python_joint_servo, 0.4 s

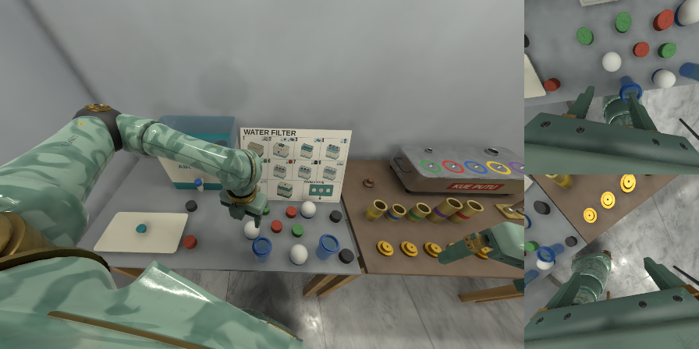R joints 93 72 -87 124 -127 110 -163, 385 -318 270, 0 0 -100, 0 -100 0, 110. L joints 85 48 -99 131 103 -98 116, 339 172 180, 0 0 -100, 1 -100 0, 60. Torso joints 346. Base. Head 24 48. Camera 135 32 641, 61 27 -74, 41 -91 0
right.servo_j([1.621, 1.250, -1.522, 2.169, -2.212, 1.915, -2.841])
right.gripper.move(0.110)
left.servo_j([1.490, 0.833, -1.728, 2.290, 1.793, -1.718, 2.022])
left.gripper.move(0.060)
torso.move(0.346)
base.move(0.000, 0.000, 0.000)
head.move(0.417, 0.837)

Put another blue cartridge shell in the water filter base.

right.servo_j([1.620, 1.250, -1.521, 2.170, -2.212, 1.915, -2.840])
left.servo_j([1.380, 0.620, -1.791, 2.229, 1.637, -1.690, 2.214])
